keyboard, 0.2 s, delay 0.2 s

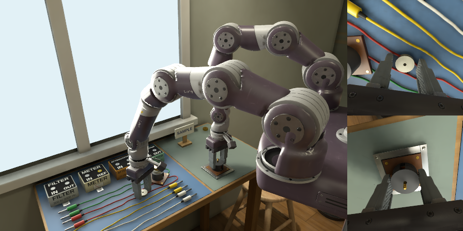R 159 639 899, -1 100 0, -83 0 -55, 48. L -136 660 764, 1 100 0, -56 0 -83, 45. Camera 675, -1 42 91, 100 3 0

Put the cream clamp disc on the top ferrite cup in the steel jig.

R> z11 L> x23
